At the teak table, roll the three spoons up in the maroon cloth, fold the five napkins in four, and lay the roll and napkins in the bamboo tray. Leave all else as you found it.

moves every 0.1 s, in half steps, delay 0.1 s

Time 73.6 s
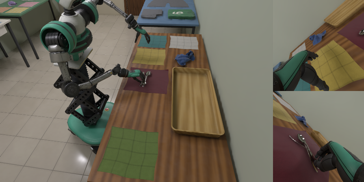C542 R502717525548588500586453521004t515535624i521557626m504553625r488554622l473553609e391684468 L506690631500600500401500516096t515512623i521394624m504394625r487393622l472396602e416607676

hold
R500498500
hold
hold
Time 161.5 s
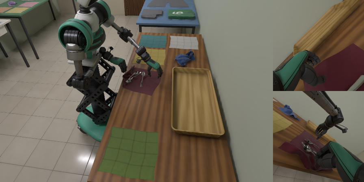C542 R469712553535593486586462465000t515544624i521553626m504551625r487551622l473553609e402689489 L527713534504600498407504537049t515485624i521422625m504421625r488421622l472419609e472671624

R511500487498496496500t500493500i500503499m500506500r500506500l499506500 L499496503
R515500481498494496500l500505500 L498494505t500498500m500501500r500501500
R519500476499494498500t500495500i500504500m500504500r500504500l500504500 L499494507t500499500
R520500474499494498500t500496500i500504500m500503500r500503500l500503500 L499494507
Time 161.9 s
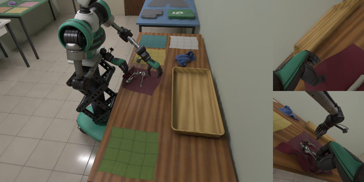C542 R472712550537592486586460468004t515537624i521556625m504557625r487557622l472559609e403688486 L527713535504600498407504537047t515484624i521422625m504422625r488421622l472420609e472671625

R519502472499494498500 L497494506
R518500466499494498500t500496500i500504500m500504500r500504500l500504500 L497494506499500498500i500501500r500501500l500501500
R515500460500494500500r500503500l500503500 L497494506
R515500451500492500500t500496500i500504500m500504500r500504500l500504500 L495496507501498497500t500499500m500501500r500502500l500502500
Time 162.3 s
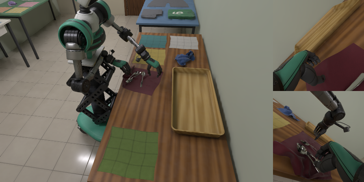C542 R476712544538591487587460472012t515533624i521560625m504560625r487561622l473563609e404687479 L526712536504600498407505536046t516484624i521423625m504423625r488422622l472420609e472671626

R513500439500492500500e500470430 L493496508501498497500t500492499i500504499m500502499
R512500428501492502500t501496500i500504500m500504500r500504500l500504500e499460420 L489496510498498496500t499497500i500503500m500503500r500503500l500503500
R511498422501492502500e494450415 L486496512498496496500t500494500i500503500m500502500
R512498419501492502500t500496500i500504500m500504500r500504500l500504500e492442416 L481496512498494496500t500501500i500500501
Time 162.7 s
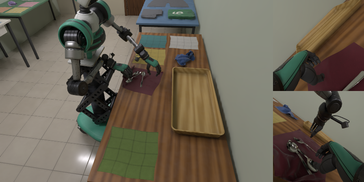C542 R478712532538592490589460477020t515529624i521564625m504564625r487565622l473567609e404681466 L525711538506600497407507535039t515479624i521426625m504425625r488425622l472423609e471671628

R513498417499492503500 L480496513498494496500t500498500i500501500r500502500l500502500
R514498418499494503500t500496500i500504500m500503500r500504500l500504500 L479498516499494494500t500492498i500505499m500503499r500503500l500503500
R514498423501496502500 L477498517499494494500t500499500i500503500m500504500
R515498429502496504500t500497500i500503500m500503500r500503500l500503500 L476498515499494494500t500497500i500503500m500502500r500503500l500503500
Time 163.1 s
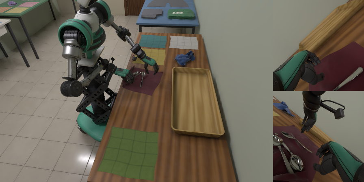C542 R481711515537592492590462481028t515525624i521568625m504568625r487569622l473571609e402669450 L521710540510599497405511531032t515475623i521429625m504427625r488428622l472426609e468672632

R517496433 L478498514498494496500t500503501i500500501
R521494433500498504500t500498500i500502500m500503500r500502500l500502500 L478500514498494496500r500502500l500502500
R525492431501498506500t500498500 L479502516499494494500t500495499i500504499m500502500
R526488430501498506500t500497500i500502500m500503500r500502500l500503500 L479504516499494494500t500499500i500502499m500504500r500501500l500501500
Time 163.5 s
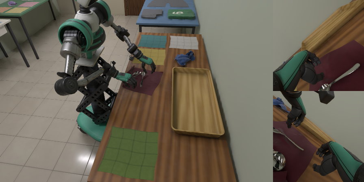C542 R485711502535593494592464483033t515523624i521571625m504571625r487572622l473573609e401656439 L516710543513599496405514527033t515476624i521430626m504428625r488430622l472428609e465673635

R526488430501498506500l500502500 L479506516499494494500t500495499i500504499m500501500r500501500
R529486431502500508500t500497500i500503500m500502500r500503500l500503500 L477508517499494494500t500502501i500500501m500501500r500501500l500501500
R529486431500500509500 L473510518499494494500t500499500i500500501
R528486433500498509500t500498500i500503500m500502500r500503500l500502500 L473512518499494494500t500493499i500503500m500503500r500501500l501502500
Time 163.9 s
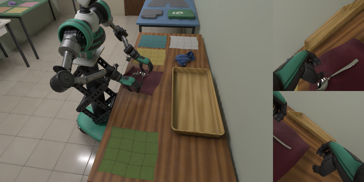C542 R490708488530595495594470483038t515520624i521574625m504574625r487574622l473576609e402642433 L512711547518598496404519523027t515473624i521433625m504430625r488431622l472429609e461674638

R527486436502498508500 L475512517499494494500t500500501i500501500m499500500e486500516
R528486440502500508500t500497500i500502500m500503500r500502500l500502500 L479512516499494494500t500496499i500504499m500501500r500501500
R526486446501500506500 L478512514500494496500t500503501i500499500m500501500
R522488455501498506500t500497500i500502500m500502500r500502500l500503500 L480510513500496496500m500503500r500501500l500501500
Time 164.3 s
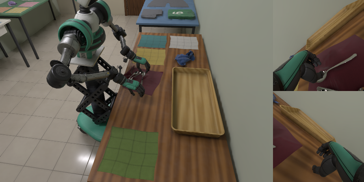C542 R496706476524597496596475484043t515518624i521576625m504576625r487577622l473578609e402632430 L508714550523597495404523518022t515470624i521435625m504432625r488432621l473431609e458675641

R518490461501498506500 L483508511500496496500i500499500m500502500
R516490469500500504500t500498500i500503500m500502500r500503500l500503500 L487508509t499500500m500499500r500502500l500501500
R509494479 L490506507499498498500t499500500m500501500
R505496488 L496504505499498498500t500499500
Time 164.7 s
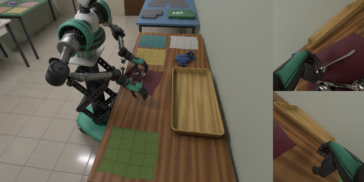C542 R499704469521598497596479484048t514515624i521579625m504578625r487579622l473581609e402627429 L504715552525597496405525516023t515472624i521434625m504433625r488434621l473432609e454675643

Lt501500500
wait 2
L500500500
L500502500
L500506500
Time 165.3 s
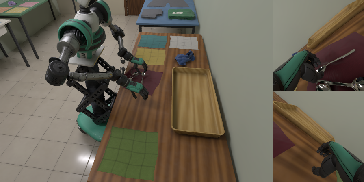C542 R500704467521598497596479484049t514515624i521580625m504579625r487580622l473582609e402627429 L504716552526597496405526515022t515472624i521434625m504435625r488434621l473432609e454676643

L497510499
L497512499
L499514498
L500512500
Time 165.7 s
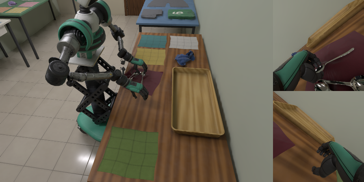C542 R500704468521598497596479484049t514515624i521580625m504579625r487580622l473582609e402627429 L504718552526597496405526515022t515472624i521434625m504435625r488434621l473432609e453676643

L500512500
L498508501
L498506501
hold
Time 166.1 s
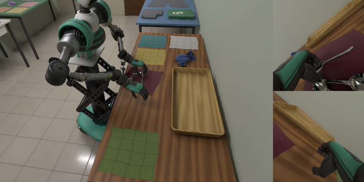C542 R500704468521598497596479484049t514515624i521580625m504579625r487580622l473582609e402627429 L504720552526597496405526515022t515472624i521434625m504435625r488434621l473432609e453676643

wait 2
Lt500495500i500504500m500505500r500505500l500505500
hold
Lm500505500r500505500l500505500
Lt499496500i500504500m500505500r500505500l500505500
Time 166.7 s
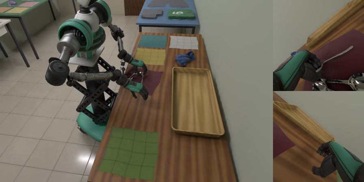C542 R500704468521598497596479484049t514515624i521580625m504579625r487580622l473582609e402627429 L504720552526597496405526515016t516468624i521437625m504438625r488438622l473435609e453676643

Lt499496500i500504500m500505500r500505500l500505500
Lt500496500i500504500m500505500r500505500l500505500
Lt500495500i500504500m500505500r500505500l500505500
Lt500495500i500504500m500505500r500505500l500505500
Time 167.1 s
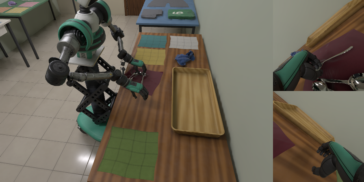C542 R500704468521598497596479484049t514515624i521580625m504579625r487580622l473582609e402627429 L504720552526597496405526515007t515464624i521442625m504444625r488444622l472441609e453676643

Lt500499500i500505500m500504500l500505500
Lt500500499i500505500r500500499
Lt500500499i500506500m500500499
Lt500491497i500503498m500501499r500501499l500503500
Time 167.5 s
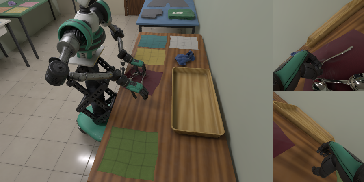C542 R500704468521598497596479484049t514515624i521580625m504579625r487580622l473582609e402627429 L504720552526596496405526515003t515464625i521445626m504449625r488447622l472447609e453676643

Lt501485496i500505497m500502499r500501500
Lr500500501
Lt501486496i500506497m500503499r500501499
Lt501486495i499507497r500503499
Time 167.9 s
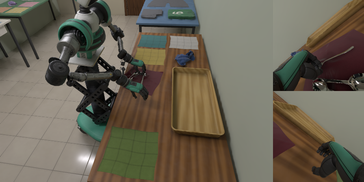C542 R500704468521598497596479484049t514515624i521580625m504579625r487580622l473582609e402627429 L504720552526596496405526515000t516462624i521446625m504449625r488446622l472450609e453676643

Lt501485495m501504498
hold
Lt500485495
Lm500504498
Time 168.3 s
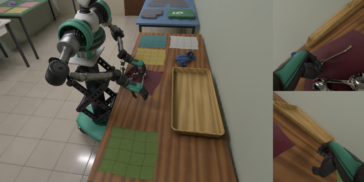C542 R500704468521598497596479484049t514515624i521580625m504579625r487580622l473582609e402627429 L504720552526596496405526515000t516461625i520446625m504449625r487447621l472450609e453676643

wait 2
L500500500
L500498500500502500500
L500494500499502498500
L498490501500504496500
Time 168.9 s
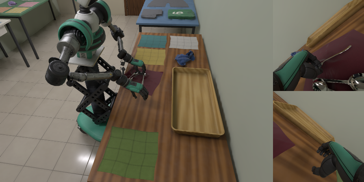C542 R500704468521598497596479484049t514515624i521580625m504579625r487580622l473582609e402627429 L503720552526596496405526516000t516461625i520446625m504449625r487447621l472450609e453676643

L496486502499504494500t499486495r501503499
L496482500499504494500
L496480500498504492500
L496480502498506492500
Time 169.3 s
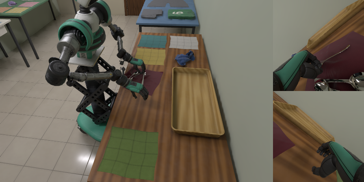C542 R500704468521598497596479484049t514515624i521580625m504579625r487580622l473582609e402627429 L503717552529595495406530518000t516460624i520445625m504449625r488448621l472450609e452676645

L496480502498506492500
L496482502499504494500
L496484502497504495500
L496488502498504496500
